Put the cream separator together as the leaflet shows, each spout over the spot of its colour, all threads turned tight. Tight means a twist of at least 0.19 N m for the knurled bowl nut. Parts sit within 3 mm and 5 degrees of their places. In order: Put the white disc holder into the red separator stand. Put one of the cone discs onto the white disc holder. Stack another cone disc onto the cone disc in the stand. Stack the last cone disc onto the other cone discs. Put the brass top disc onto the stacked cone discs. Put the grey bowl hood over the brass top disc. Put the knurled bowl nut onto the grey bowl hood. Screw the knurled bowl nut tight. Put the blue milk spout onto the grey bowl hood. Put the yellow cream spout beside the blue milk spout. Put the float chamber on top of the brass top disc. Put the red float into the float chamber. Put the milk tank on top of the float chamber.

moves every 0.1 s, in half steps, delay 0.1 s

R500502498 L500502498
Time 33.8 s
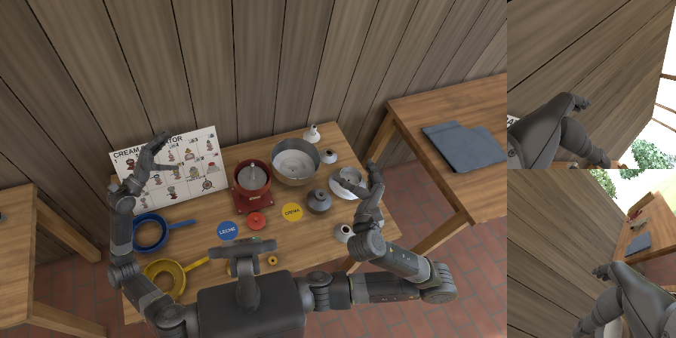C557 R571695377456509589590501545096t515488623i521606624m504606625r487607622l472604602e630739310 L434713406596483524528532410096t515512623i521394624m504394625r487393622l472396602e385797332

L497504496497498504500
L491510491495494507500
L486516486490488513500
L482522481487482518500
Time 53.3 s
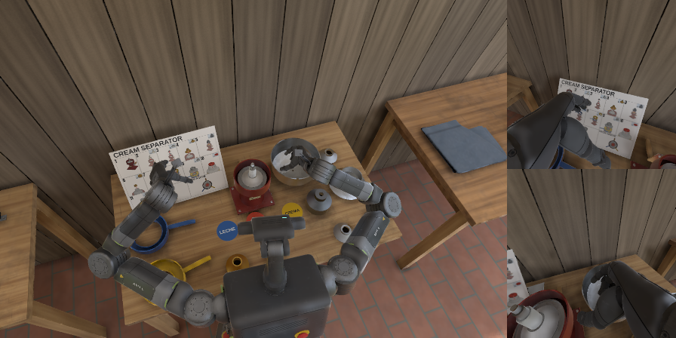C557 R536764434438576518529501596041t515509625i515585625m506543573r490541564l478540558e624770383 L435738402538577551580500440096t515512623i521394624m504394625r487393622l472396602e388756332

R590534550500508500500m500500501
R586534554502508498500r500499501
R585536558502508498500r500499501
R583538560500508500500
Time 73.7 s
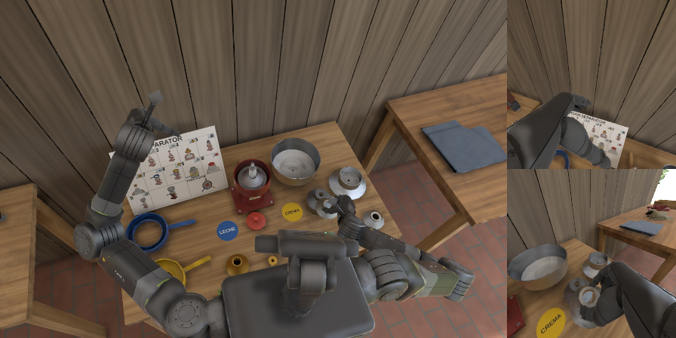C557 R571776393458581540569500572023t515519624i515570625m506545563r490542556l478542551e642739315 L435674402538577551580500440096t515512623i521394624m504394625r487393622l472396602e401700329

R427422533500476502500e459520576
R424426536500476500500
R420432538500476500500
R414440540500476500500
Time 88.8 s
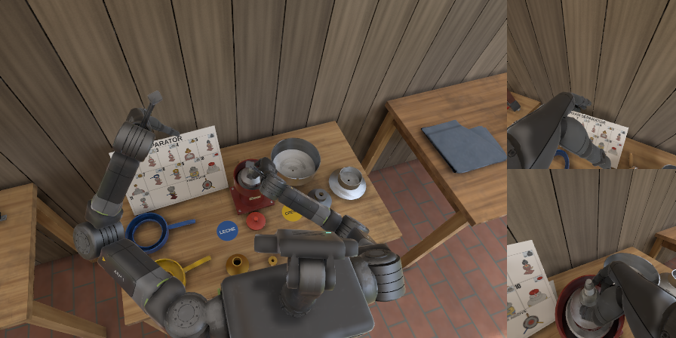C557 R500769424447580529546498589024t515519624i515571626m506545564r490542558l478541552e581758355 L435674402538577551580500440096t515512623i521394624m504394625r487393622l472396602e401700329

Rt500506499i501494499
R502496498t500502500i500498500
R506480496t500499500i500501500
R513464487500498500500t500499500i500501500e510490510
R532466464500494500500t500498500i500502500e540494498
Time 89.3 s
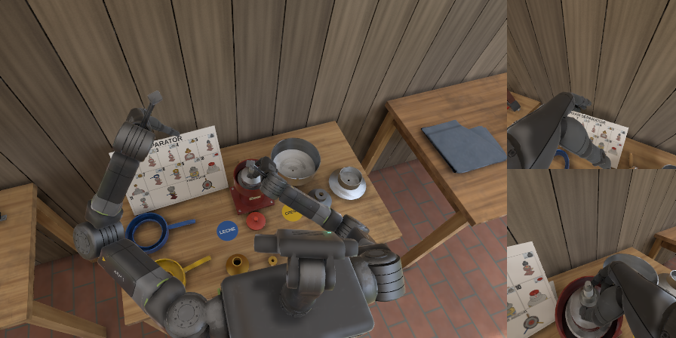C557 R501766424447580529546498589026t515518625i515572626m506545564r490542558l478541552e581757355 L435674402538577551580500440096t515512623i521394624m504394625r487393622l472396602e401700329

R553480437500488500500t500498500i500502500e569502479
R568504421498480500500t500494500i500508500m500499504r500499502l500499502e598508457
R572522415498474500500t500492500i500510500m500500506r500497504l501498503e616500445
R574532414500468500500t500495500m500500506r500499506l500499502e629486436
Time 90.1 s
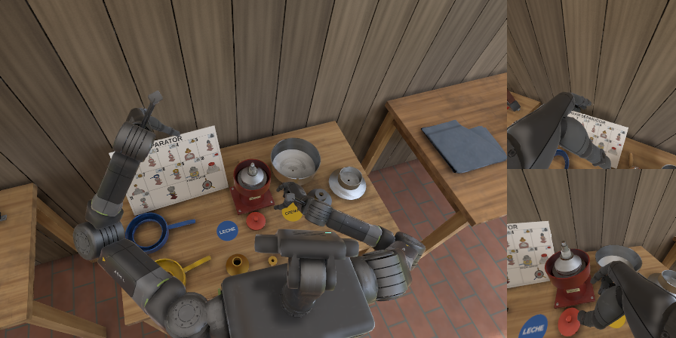C557 R525771392440580509512499599038t515510625i515583626m506544573r490541564l479538557e620752338 L435674402538577551580500440096t515512623i521394624m504394625r487393622l472396602e401700329

R494548406498460500500
R464550412498460500500
R440546423500460500500l500501501
R421542432500462500500
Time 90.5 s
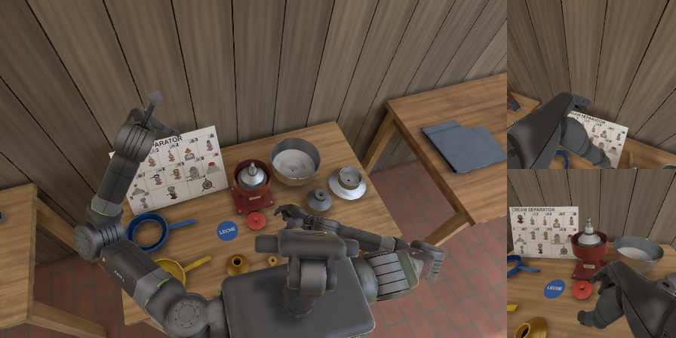C557 R522781372441580491484499599038t515510625i515583626m506543574r490541566l479538559e631747330 L435674402538577551580500440096t515512623i521394624m504394625r487393622l472396602e401700329

R411538440498464500500
R407538442498464500500e433540531
R405538444500466500500e427536531
R414538450500472500500e429534523
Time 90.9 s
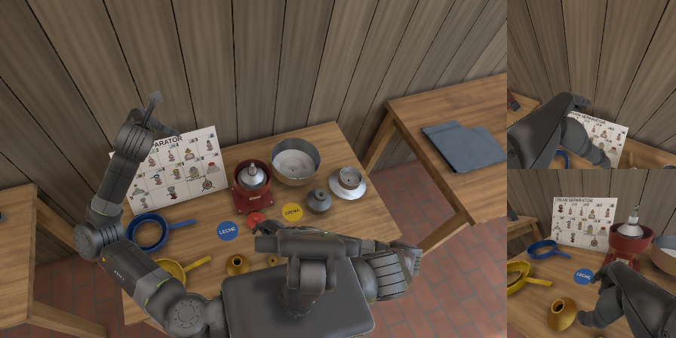C557 R503789358445580475459500591038t515510625i515583626m506543574r490541566l479539559e620755333 L435674402538577551580500440096t515512623i521394624m504394625r487393622l472396602e401700329

R422538454500478500500
R444538467500486500500
R465534478500492500500
R488522491
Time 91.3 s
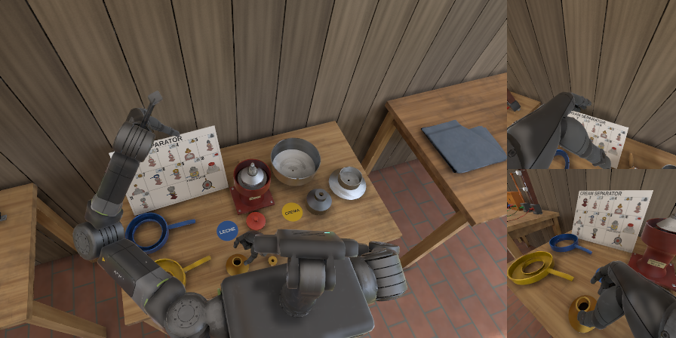C557 R489796350449580468446500584038t515510625i515583626m506543574r490541566l479539559e606762336 L434674402538577551580500440096t515512623i521394624m504394625r487393622l472396602e401700329

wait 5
R500502500
hold
hold
hold
R496516500t500504500i500497500
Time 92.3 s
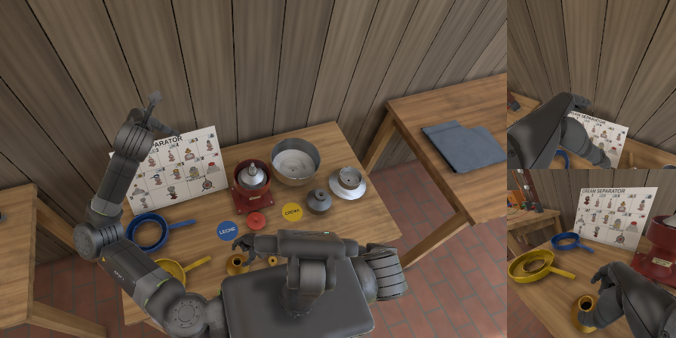C557 R488798349449580467446500584038t515510625i515583626m506543574r490541566l479539559e605763335 L435674402538577551580500440096t515512623i521394624m504394625r487393622l472396602e401700329

R494532498
R492548494t500504500
R492556494500502500500t500504500i500495500
R496552496t500504500
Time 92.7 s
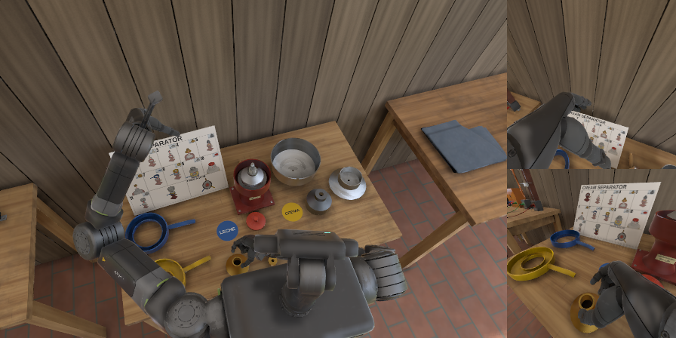C557 R487804349450580467446500584033t515514625i515581626m506543574r490541566l479539559e603764334 L435674402538577551580500440096t515512623i521394624m504394625r487393622l472396602e401700329

R500540500t500504500i500494500
R500522500t500504500i500493500
Rt500504500i500492500
Rt500505500i500492500
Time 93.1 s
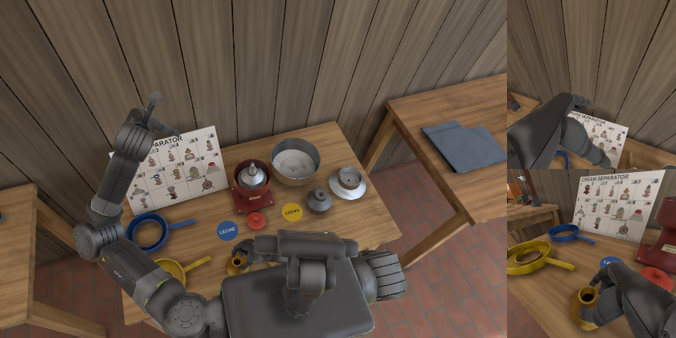C557 R486812348449580468446500584026t515518625i515574626m506543574r490541566l479539559e601766331 L435674402538577551580500440096t515512623i521394624m504394625r487393622l472396602e401700329

Rt499500500i500496499
R502502500t500507499i501491498r500500499l500500499
Rt501515497i502485496m500500497r500500497l500500497
Rt502521495i503481494l501500497
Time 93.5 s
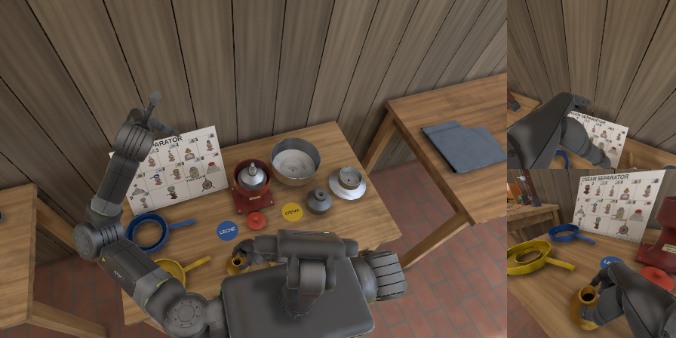C557 R486812348449580468446500584023t515519625i515569626m506543574r490541566l479539559e601766331 L435674402538577551580500440096t515512623i521394624m504394625r487393622l472396602e401700329

Rt501520495m500500497r500500497
Rt501521495i502480494m500500497r500500497l501501498
Rt501520495i502480494m500500497l500500498
Rm500500497r499500497l500500498
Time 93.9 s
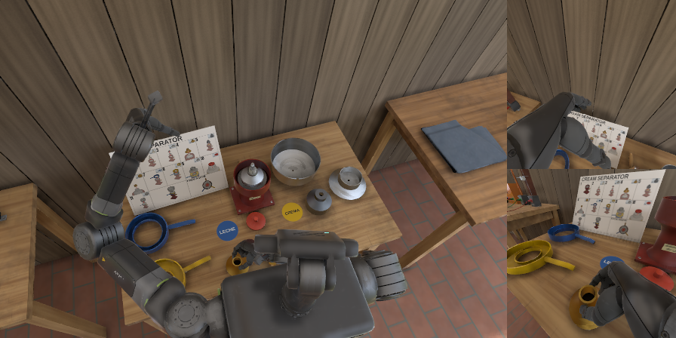C557 R486812348449580468446500584020t515521624i515568625m507543570r490541562l479540556e601766331 L435674402538577551580500440096t515512623i521394624m504394625r487393622l472396602e401700329

R500490500m500500497l500500498
R500472500m500500497r500501497l500501498e505492516
R502448506e507490520
R505430514500506500500m500500497r500501498l500501498e507490516
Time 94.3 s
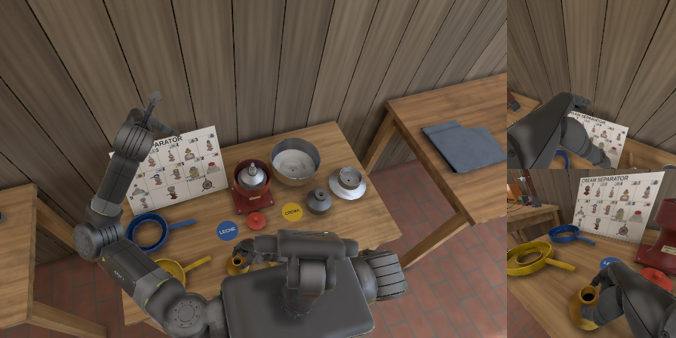C557 R486809348449580468446500584021t515520624i515568625m507544566r490541559l479540553e602766332 L435674402538577551580500440096t515512623i521394624m504394625r487393622l472396602e401700329

R507416526500512500500e505492514
R508406536500516500500e499492520
R510406546500520500500m500502499r500501499l500501499e493492524
R510408552500522500500e487492529
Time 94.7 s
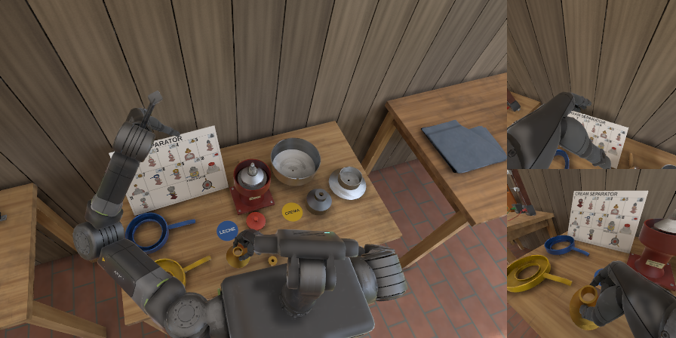C557 R487793353447580472453500588021t515520624i515568625m507544563r490542557l478541551e603764335 L435674402538577551580500440096t515512623i521394624m504394625r487393622l472396602e401700329

R510408554500522500500e483492531
R513410555500524500500e478490535
R513412555500524500500
R513414557500526500500
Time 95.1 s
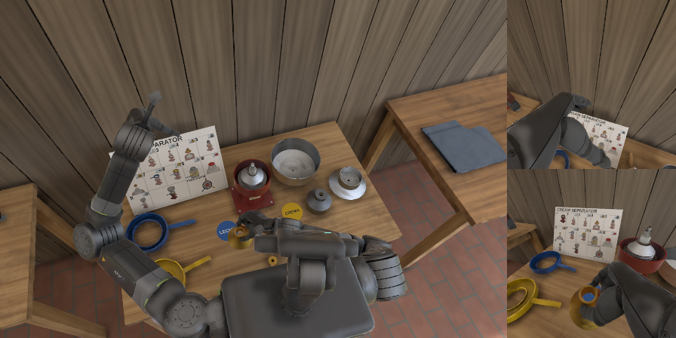C557 R489773365443580481468500595021t515521624i515568625m507545563r490542556l478542551e599762342 L435674402538577551580500440096t515512623i521394624m504394625r487393622l472396602e401700329

R513416559500526500500
R513418563500526500500
R513424569500526500500e464472552
R516430577500526500500
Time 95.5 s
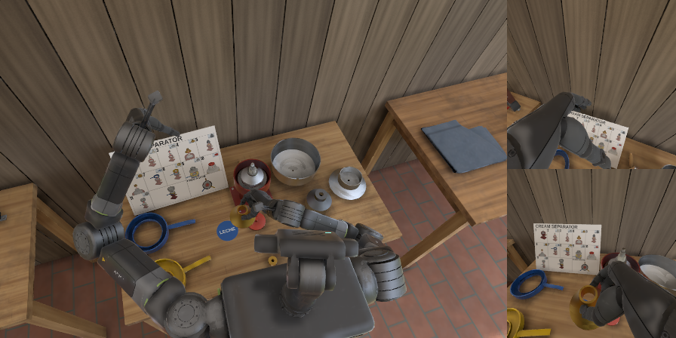C557 R492753380440580493488500599021t515521624i515568625m507545563r490542556l478542551e590757353 L435674402538577551580500440096t515512623i521394624m504394625r487393622l472396602e401700329

R518442585500524500500
R518454591500524500500
R518466597502524500500
R521480599502522500500
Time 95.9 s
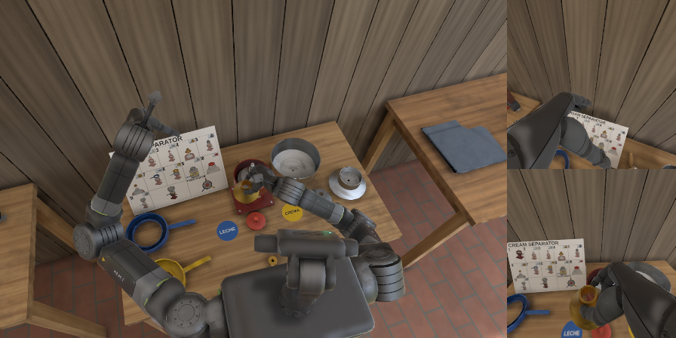C557 R495743396440580502504501600021t515521624i515568625m507546563r490542556l478542551e586752360 L435674402538577551580500440096t515512623i521394624m504394625r487393622l472396602e401700329

R520492597500518500500e499476524
R520498589500516500500e499478522
R515502575502512500500e499484516
R510508552502508500500e500492506
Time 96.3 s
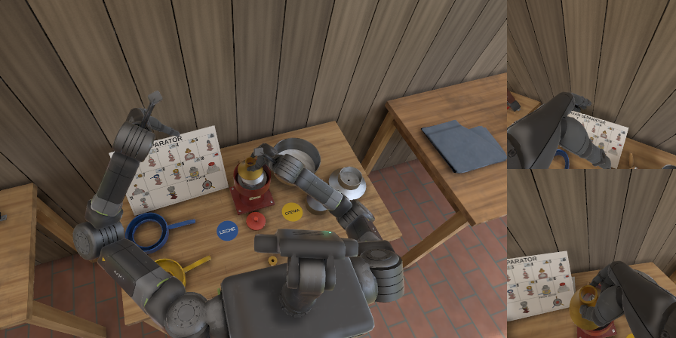C557 R499740418441580511519501598021t515521624i515568625m507546563r490542556l478542551e584747366 L435675402538577551580500440096t515512623i521394624m504394625r487393622l472396602e401700329

R507508530
R505506512
hold
hold
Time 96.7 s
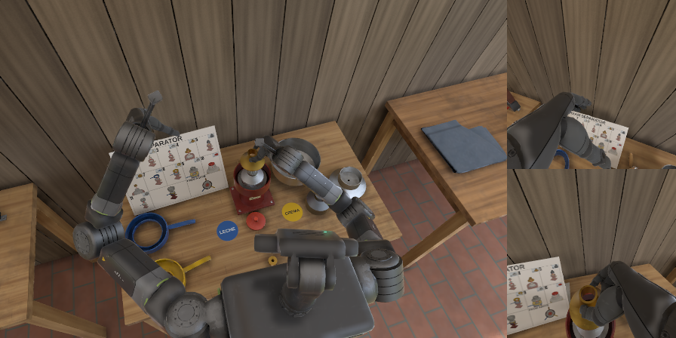C557 R500741424441580512521500598021t515521624i515568625m507546563r490542556l478542551e584746366 L435674402538577551580500440096t515512623i521394624m504394625r487393622l472396602e401700329

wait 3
R500500496
hold
hold
R502500498
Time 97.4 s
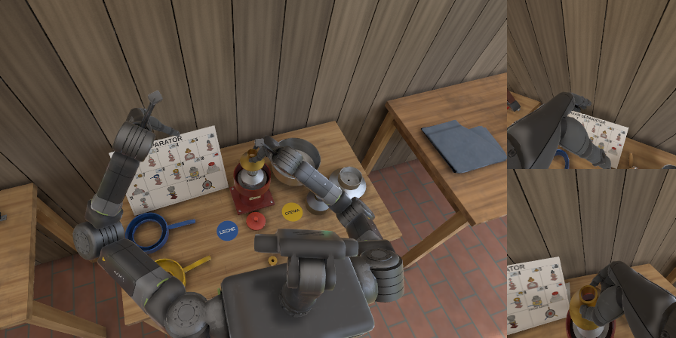C557 R500741424441580513521500598021t515521624i515568625m507546563r490542556l478542551e584746366 L435674402538577551580500440096t515512623i521394624m504394625r487393622l472396602e401700329

hold
Rt500520495r499501499
R502510498
R502526498
R502544500
R502560500
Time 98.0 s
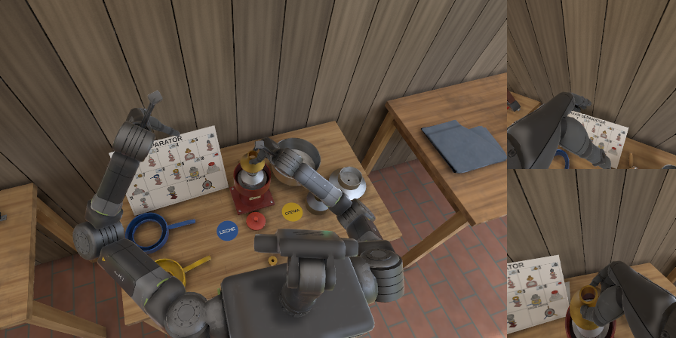C557 R500744424441580513521500598021t514520624i515568625m507546563r489543556l478542551e585747365 L435674402538577551580500440096t515512623i521394624m504394625r487393622l472396602e401700329

R502568498
R502570498
R502564498e511520477
R502552498e509514484
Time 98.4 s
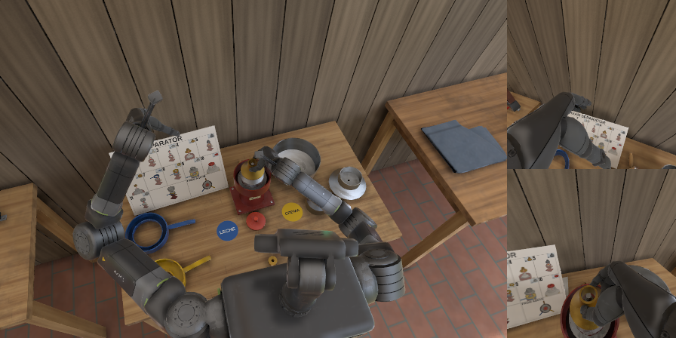C557 R500760424441580512521500598021t514521624i515568625m507546563r489543556l478542551e588754358 L435674402538577551580500440096t515512623i521394624m504394625r487393622l472396602e401700329

R502532498e506508490
R502514500e502502496
hold
hold
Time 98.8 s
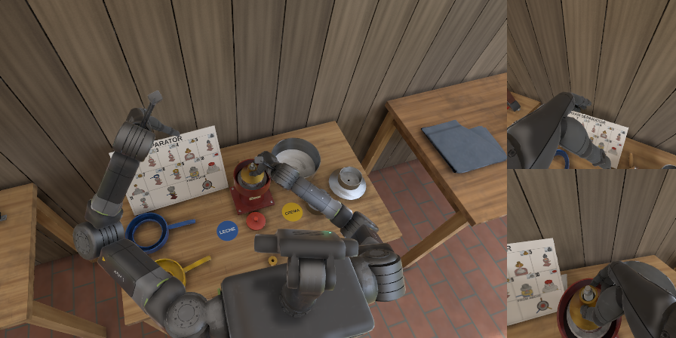C557 R501764424441580513521500598022t514520624i515568625m507546563r489543556l478542551e588755357 L435674402538577551580500440096t515512623i521394624m504394625r487393622l472396602e401700329

hold
R500500500t501510498i502490498
R500498500t499500500i500499500
R500486498t500499500i500501500
R500470498t500499500i500502500
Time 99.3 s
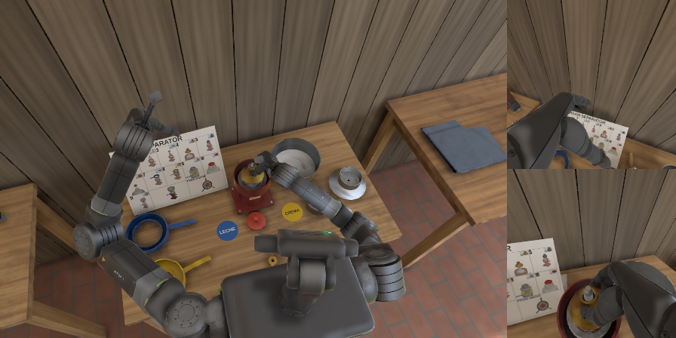C557 R501764424441580512521500598024t514519624i515569626m507546563r489543556l478542551e588754357 L435674402538577551580500440096t515512623i521394624m504394625r487393622l472396602e401700329

R500454498502500500500t500499500i500502500
R500448498t500497500i500503500m500500501r500500501
R502452498t500496500i500507500m500499505r500499502l500499501
R502464498t501499500m500499506r500498506l501498505
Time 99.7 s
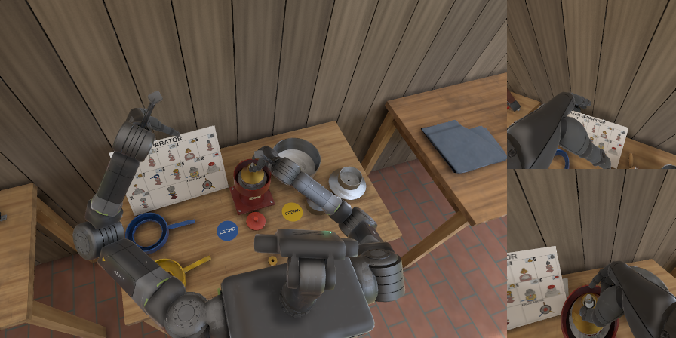C557 R500753424441580513521499598028t514516624i515573626m507545564r490543556l478542551e587751361 L435674402538577551580500440096t515512623i521394624m504394625r487393622l472396602e401700329

R500478500m500500506r500499504l500498504
Rm500500506r500499506l501498506
Rm500499505r500499505
Rr501498503l501500504
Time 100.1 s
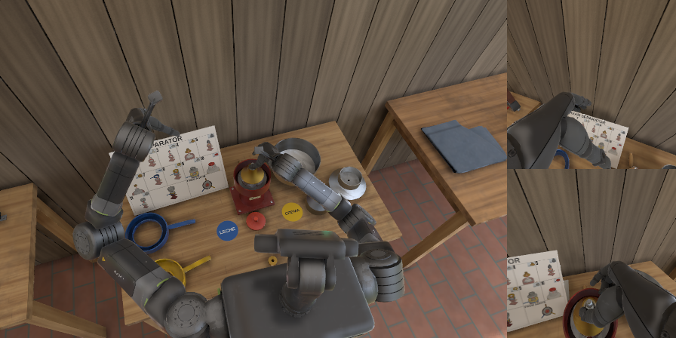C557 R500750424441580513521499598029t515516624i515577626m507544572r490541564l478539558e586750362 L435674402538577551580500440096t515512623i521394624m504394625r487393622l472396602e401700329

Rr500500502
Rt500499500i501501500m499500501l500500501
Rt500493501i502509501m499501512
Rt500483501i504519501m498509533
Rt500477500i506521500m499538547
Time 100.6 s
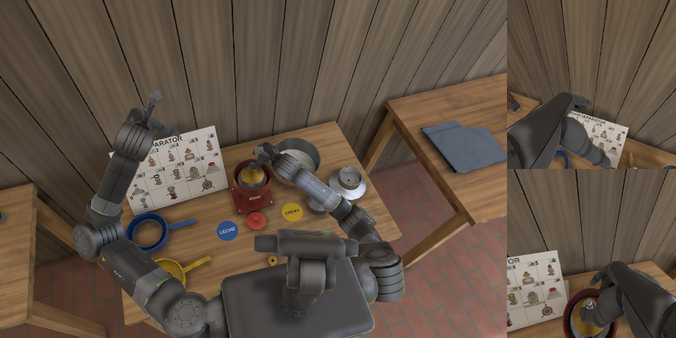C557 R500750424441580513521499598032t515515625i516580626m506543577r490540566l478539559e586750362 L435674402538577551580500440096t515512623i521394624m504394625r487393622l472396602e401700329

Rt500479498i506518498m501559537
Ri505510497m502545517
Rm502526502
R502500498m500511499
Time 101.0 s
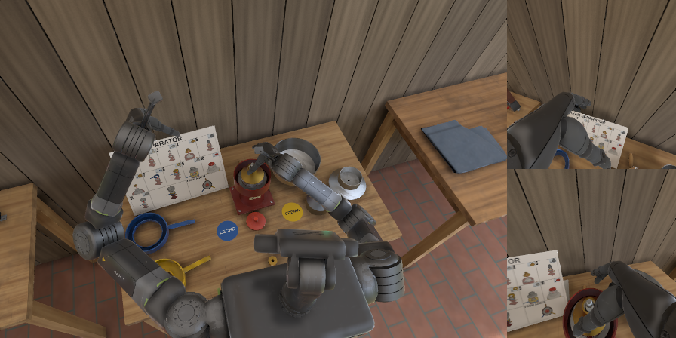C557 R500750424441580513521499598096t515489623i523602625m506598626r490541566l478539559e586750362 L435674402538577551580500440096t515512623i521394624m504394625r487393622l472396602e401700329

hold
Rm500503500
hold
hold
R518510495500504500500t500508501i500498500m500495500
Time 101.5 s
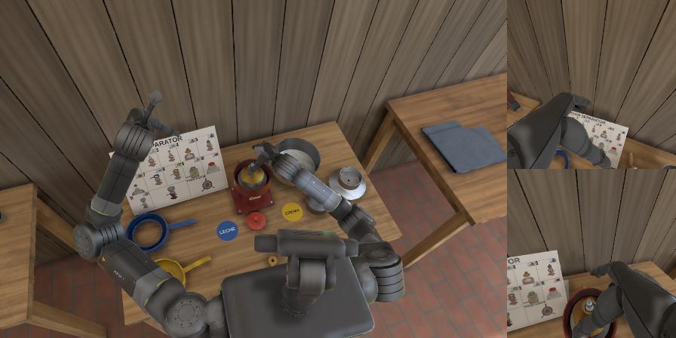C557 R500750424441580513521499598096t515488623i523602626m506606625r490541566l478539559e586750362 L435674402538577551580500440096t515512623i521394624m504394625r487393622l472396602e401700329

R538518492500508500500t500514501i500493500m500490500
R560528489500514500500t500514501i500492499m500488500e547512474
R575534487500520500500t500505500m500489500e556514465
R587542484500526500500t500503500i501500499m500495500e560520455
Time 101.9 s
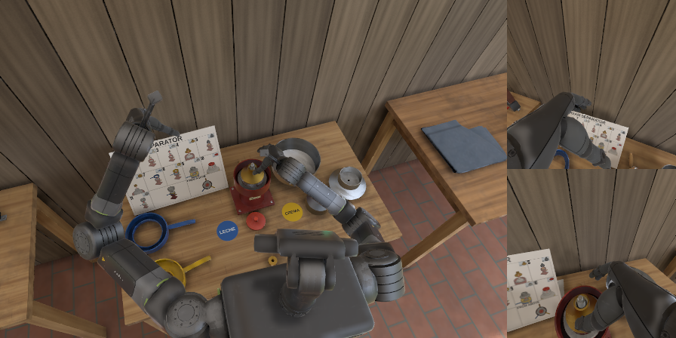C557 R509754423443580517528499596077t515502624i523593626m506595625r490541566l478539559e594753357 L435674402538577551580500440096t515512623i521394624m504394625r487393622l472396602e401700329

R595544482500530500500t500503500i501500500m500499500
R597546482500532500500t500508500i500497500m500499500r500500499l501500499
R595546482500534500500t500501500i500497500m500498500r500500501l501500500
R595546484498536500500t500498500r500500501
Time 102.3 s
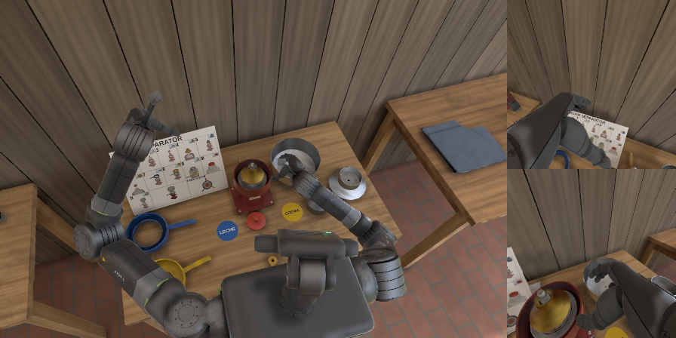C557 R526762420447580528545499589071t515506624i524592625m506592625r490541565l478539559e604756348 L435674402538577551580500440096t515512623i521394624m504394625r487393622l472396602e401700329

R595544484498536500500e546506446
R595546484500536500500e548500448
R597546482500534498500
R595548484500532498500
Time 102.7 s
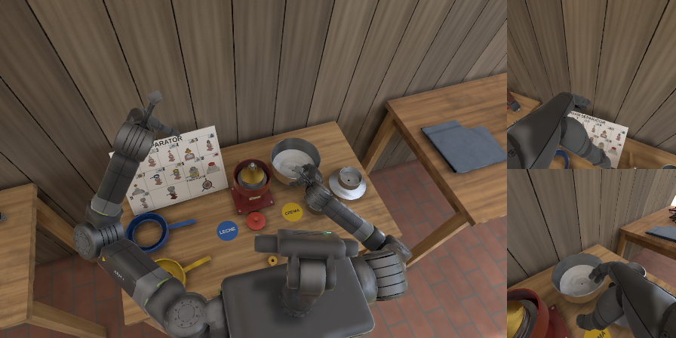C557 R546771417455580540567500575071t515504624i524590625m506590625r490540566l479539560e613758336 L435674402538577551580500440096t515512623i521394624m504394625r487393622l472396602e401700329

R591548484500530500500
R585548486500526500500
R576544489500520500500e532488460
R552540492500512500500e525490473
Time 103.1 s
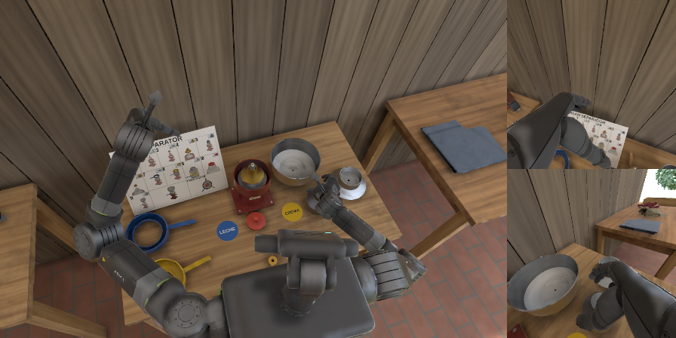C557 R566781414465580549581500559071t515504624i524590625m506590625r490540566l479539560e621758325 L435674402538577551580500440096t515512623i521394624m504394625r487393622l472396602e401700329

R532534495500506500500e515494481
R514522497e506500490
Re500500498
hold
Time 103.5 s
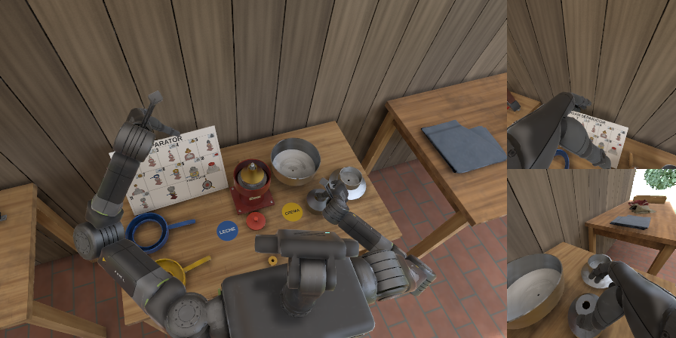C557 R574787413467580551584500554071t515504624i524590625m506590625r490540566l479539560e625756320 L435674402538577551580500440096t515512623i521394624m504394625r487393622l472396602e401700329

R498502498
hold
R498510500t500505500i500495500m500495500
R496524504
R496542506i500495500m500495500
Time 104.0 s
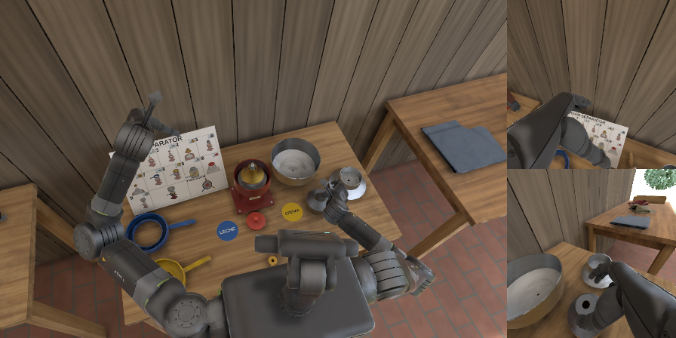C557 R574788413467580550584500554069t515505624i524589625m506589625r490540566l479539560e625756320 L435674402538577551580500440096t515512623i521394624m504394625r487393622l472396602e401700329

R496554508t500504500i500495500m500495500
R496554506t500504500i500495500m500495500e486512497
R496546502t500504500i500495500m500495500e488508499
R498532500t500504500i500495500m500495500e492504498
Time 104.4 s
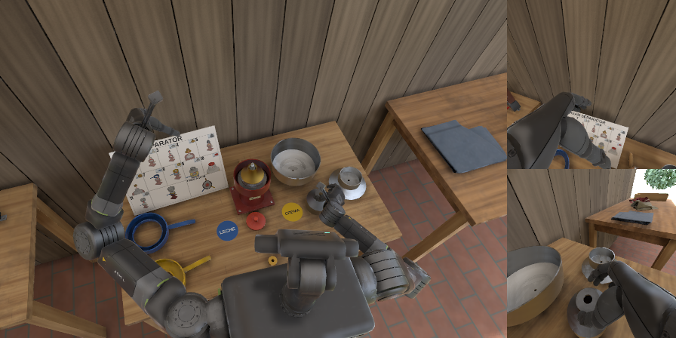C557 R573797415467580550584500554057t515511624i524582625m506582625r490540566l479539560e622759319 L435674402538577551580500440096t515512623i521394624m504394625r487393622l472396602e401700329

R502516498t500504500i500495500m500495500e496502498
Rt500499500i500495500m500495500e500500500
Rt500499500i500495500m500495500
Ri500495500m500499500
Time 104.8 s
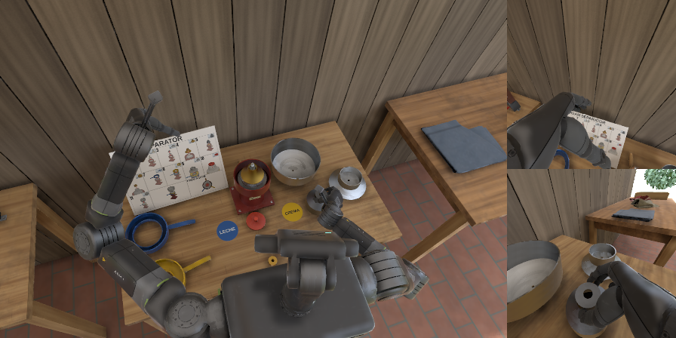C557 R573802415467580550584500554048t515512625i524575625m506576626r490540566l479539560e621760319 L435674402538577551580500440096t515512623i521394624m504394625r487393622l472396602e401700329

Rt500507500i500498500m500498499
Rt501520498i499494499m500493498r500500497l500500498
Rt502531493i498489497m500487495
Rt502533492i498486497m500485495r500500497l501500497
Rt502533491i498484496m499482494r500500497
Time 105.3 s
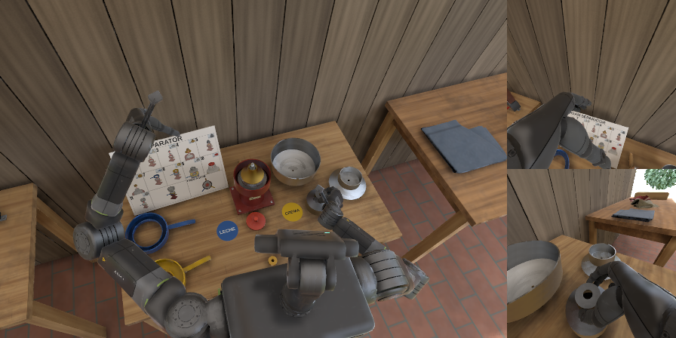C557 R573801415467580550584500554044t515515624i523574625m507575625r490540564l479539558e621760319 L435674402538577551580500440096t515512623i521394624m504394625r487393622l472396602e401700329

Rl501501497
Rr500500497
Rr500500497l500500498
R500492500l500500498
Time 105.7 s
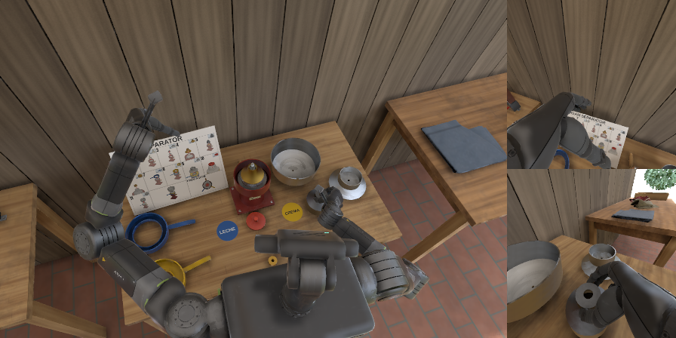C557 R573801415468580551584500554044t515515624i523573625m506574625r490540561l479540555e621760319 L435674402538577551580500440096t515512623i521394624m504394625r487393622l472396602e401700329

R502472502i499484496r500501497l500500498
R500442504502498500500
R500416504502494500500e527474519
R496398502500488500500t503532492m500483495r500501499l500501499e535464526
